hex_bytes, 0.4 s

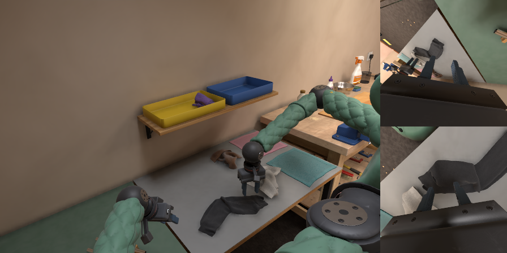R 224 767 886, -1 100 0, -97 0 -23, 48. L -114 652 628, 38 82 43, -91 26 33, 40. Camera 856, -3 43 90, 100 6 0

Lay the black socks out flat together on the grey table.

7FA7F78047FF7FB81C8907FC80A807801800802A25
